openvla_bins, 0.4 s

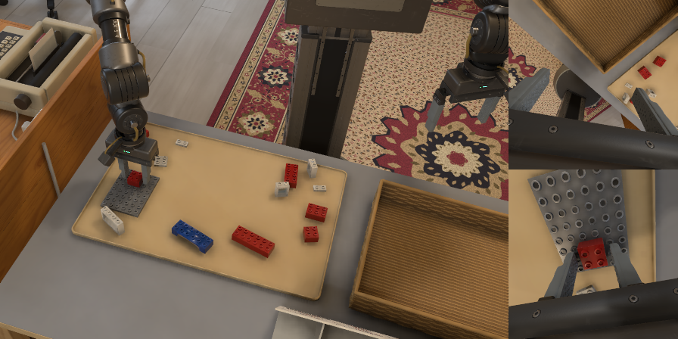R -287 14 1377, -7 67 74, -95 -26 15, 44. L 408 -99 1139, -7 67 74, -96 16 -24, 110. Camera 1087, 7 -67 -74

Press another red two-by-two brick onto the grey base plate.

129 93 118 127 134 135 103 128 128 128 128 128 128 255
